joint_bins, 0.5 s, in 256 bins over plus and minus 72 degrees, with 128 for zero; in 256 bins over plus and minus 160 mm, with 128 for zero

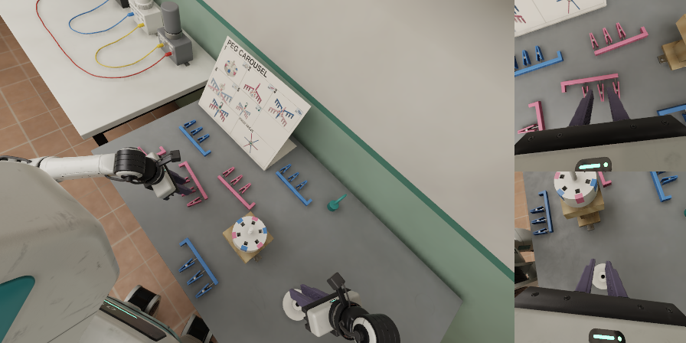R joints -16 58 27 127 -96 97 -18, 339 -342 98, 19 35 -92, 68 -72 -14, 25. L joints 51 40 -60 116 -128 83 31, 483 111 58, 35 -23 -91, -55 -84 0, 33. Torso joints 351. Base. Camera 208 -156 832, 50 8 -86, 40 -90 14

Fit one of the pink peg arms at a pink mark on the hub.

195 133 66 103 151 128 153 50 128 128 128 128 128 127 128 67 128 128 128 128
